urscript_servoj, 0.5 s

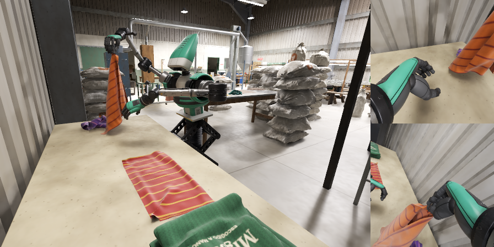R joints 135 38 -79 73 110 -71 2, 549 -89 1364, 26 24 -94, 67 65 35, 0, tips 15 36 123, 21 47 125, 4 44 124, -13 47 122, -28 49 110. L joints 108 76 -101 117 99 -33 45, 512 154 1006, -5 -66 -75, -99 10 -3, 46, tips 15 -16 124, 21 -77 126, 4 -77 125, -13 -77 122, -28 -79 109. Torso joints 226. Base. Camera 755 1227 1268, -47 -83 -29, -87 49 1
servoj([2.3535, 0.6571, -1.3760, 1.2774, 1.9241, -1.2454, 0.0306]) # right
rq_move(255) # right
set_thumb([0.015, 0.036, 0.123]) # right
set_index([0.021, 0.047, 0.125]) # right
set_middle([0.004, 0.044, 0.124]) # right
set_ring([-0.013, 0.047, 0.122]) # right
set_little([-0.028, 0.049, 0.110]) # right
servoj([1.8840, 1.3211, -1.7642, 2.0425, 1.7288, -0.5807, 0.7807]) # left
rq_move(134) # left
set_thumb([0.015, -0.016, 0.124]) # left
set_index([0.021, -0.077, 0.126]) # left
set_middle([0.004, -0.077, 0.125]) # left
set_ring([-0.013, -0.077, 0.122]) # left
set_little([-0.028, -0.079, 0.109]) # left
set_torso([0.226])
set_base([0.000, 0.000, 0.0000])

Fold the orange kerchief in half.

servoj([2.2775, 0.5829, -1.2658, 1.0846, 2.0821, -1.3608, -0.2782]) # right
set_thumb([0.020, 0.067, 0.107]) # right
set_index([0.018, 0.027, 0.114]) # right
set_middle([0.005, 0.036, 0.119]) # right
set_little([-0.028, 0.050, 0.110]) # right
servoj([1.8739, 1.3295, -1.7676, 2.0775, 1.6918, -0.5354, 0.8680]) # left
set_index([0.021, -0.077, 0.125]) # left
set_ring([-0.013, -0.077, 0.121]) # left
set_base([0.000, 0.000, 0.0002])
